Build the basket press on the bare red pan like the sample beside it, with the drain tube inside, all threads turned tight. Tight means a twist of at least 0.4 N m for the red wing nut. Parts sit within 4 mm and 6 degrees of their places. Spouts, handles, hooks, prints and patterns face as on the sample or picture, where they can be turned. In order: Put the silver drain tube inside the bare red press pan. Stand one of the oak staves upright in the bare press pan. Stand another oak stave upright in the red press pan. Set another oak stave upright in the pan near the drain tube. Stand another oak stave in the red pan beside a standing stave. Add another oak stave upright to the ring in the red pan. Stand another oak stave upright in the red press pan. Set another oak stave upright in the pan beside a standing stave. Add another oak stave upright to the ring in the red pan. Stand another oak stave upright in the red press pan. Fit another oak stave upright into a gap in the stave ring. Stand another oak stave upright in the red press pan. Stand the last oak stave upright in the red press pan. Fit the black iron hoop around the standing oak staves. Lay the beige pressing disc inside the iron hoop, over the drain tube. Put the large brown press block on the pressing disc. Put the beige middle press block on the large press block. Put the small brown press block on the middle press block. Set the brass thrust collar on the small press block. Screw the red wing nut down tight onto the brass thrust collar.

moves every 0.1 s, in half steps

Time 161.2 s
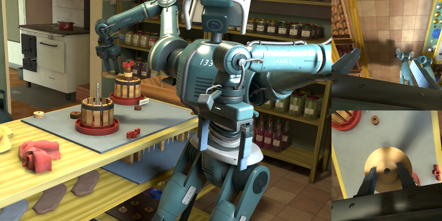C517 R446599713521594528582499442044e506522703 L535589456500600499439500579110e604537486

R441476385509458498500e448556535
R448488388509462498500e430534515
R461502397509468498500e423506489
R475514420505476497500e438498484
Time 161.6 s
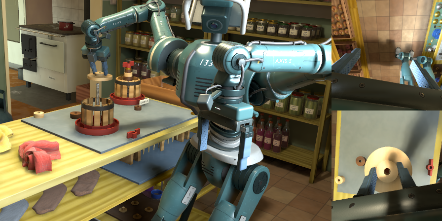C517 R435598690514591540594500467044e492529707 L535589456500600499439501579110e604537486

R488518455502488498500
R497516483500496500500
R499510496
R500504500
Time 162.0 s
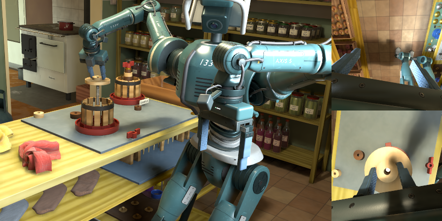C517 R434600686513591541595500470044e486530705 L535589456500600499439500579110e604537486

hold
hold
R500502502
R500506502502500498500
R500512500
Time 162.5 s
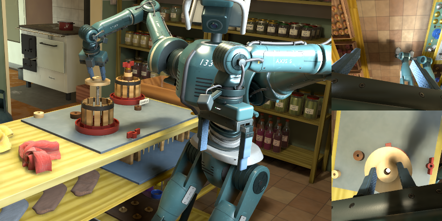C517 R434602686513590541595500470044e486530705 L535589456500600499439500579110e604537486

R500514500
R500510500
R500504500
R500502500
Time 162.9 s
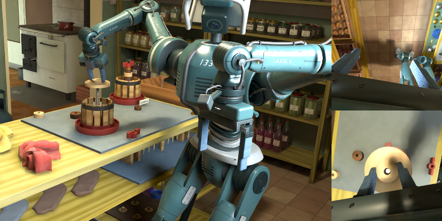C517 R434604686513590542595500470044e485531705 L535589456500600499439500579110e604537486

hold
hold
hold
R500510500
R500526500
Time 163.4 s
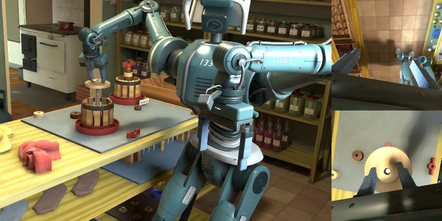C517 R434604686513590542595500470044e484531705 L535589456500600499439500579110e604537486

R500546500
R500562500
R500570500
R500570500
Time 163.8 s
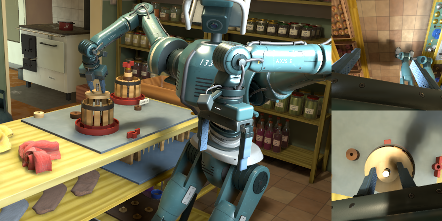C517 R434618686513590542595500470044e479535705 L535589456500600499439500579110e604537486

R500562500
R500550500
R500534500
R500518500
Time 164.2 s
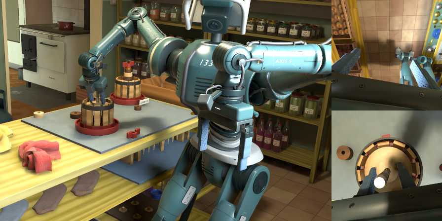C517 R434629686513590542595500470044e474539705 L535589456500600499439500579110e604537486

R500506500
hold
hold
R500504500500500500518
hold
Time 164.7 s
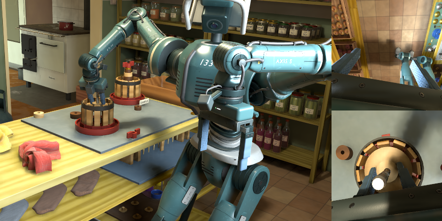C517 R434630686513590542595500470048e474539705 L535589456500600500439500579110e604537486

hold
hold
hold
hold
R498496498
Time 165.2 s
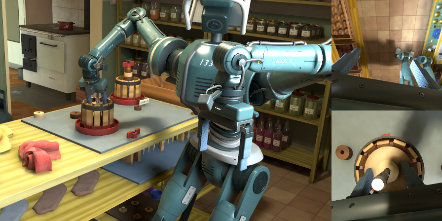C517 R434630686513590542595500470062e474540705 L535589456500600499439500579110e604537486

R498488491
R496470489498498500500
R497452493498496500500
R492442521498494502500e540474506
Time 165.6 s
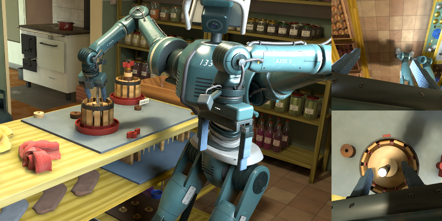C517 R433622685512590541596500472062e476538705 L535589456500600499439500579110e604537486

R486444560496488501500e562466508
R474466591494484501512e555476509
R455502603494484501500
R438540600494484501500
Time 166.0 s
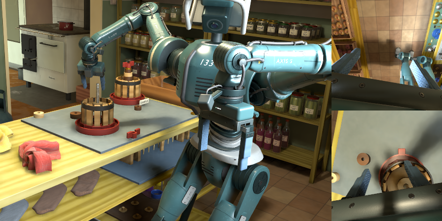C517 R426618705507592537599499483074e486533707 L535589456500600499439500579110e604537486

R426570585496484501500
R422590564498486502500
R423602542498488502500
R432600525498490502500
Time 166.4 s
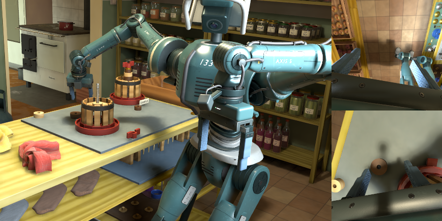C517 R411635718504594535600499492074e474546708 L535589456500600500439500579110e604537486

R449586512500492500500
R469562504500494500500
R484534499
R496514499
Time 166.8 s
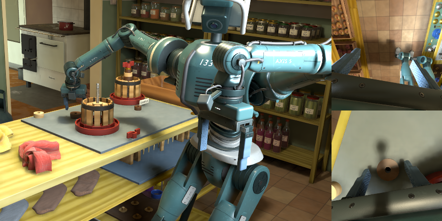C517 R403649720502594534600499496074e465557707 L535589456500600500439500579110e604537486

hold
hold
hold
R500510500
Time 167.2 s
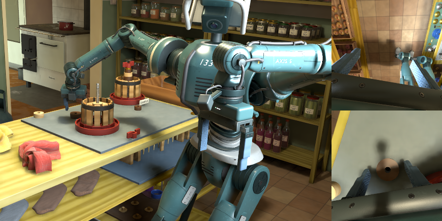C517 R403649720502594534600499496074e465557707 L535589456500600499439500579110e604537486

R500520500
R500528500
R500530500502500502500
R500522498
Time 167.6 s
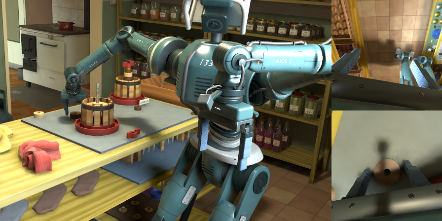C517 R403655720501594535600500496074e464560706 L535589456500600499439500579110e604537486

R500510498
hold
hold
R500500500500500500460
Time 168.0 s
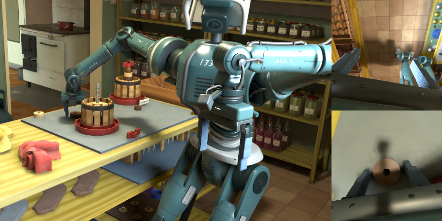C517 R403656719501594535600500496073e463560706 L535589456500600499439500579110e604537486

R500500500500500500460
R500500500500500500460
R500500500500500500460
R500500500500500500460
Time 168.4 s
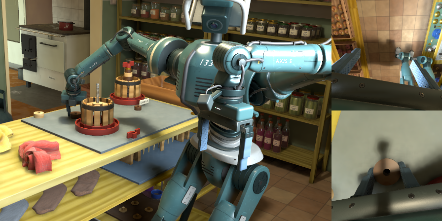C517 R403656719501594535600500496051e463560706 L535589456500600499439500579110e604537486

R500500500500500500490
R500500500500500500490
R500500500500500500490
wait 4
R500490500
R502476498
R508446489500504500500
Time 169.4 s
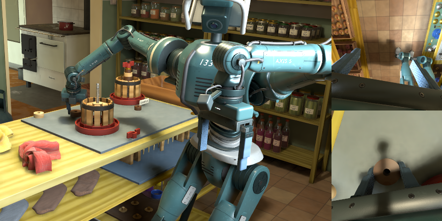C517 R404652719501594535600500495051e464559706 L535589456500600499439500579110e604537486

R516416481498508500500e532460512
R527394467498510500500
R537384454500510498500
R547384448500510498500
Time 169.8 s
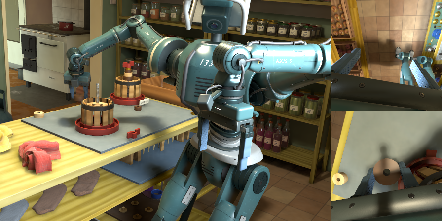C517 R410628711504594535599500489051e473547708 L535589456500600499439501579110e604537486

R552388441498512498500
R559392436498512498500
R564400433500514498500
R571422428500516500500e543468498
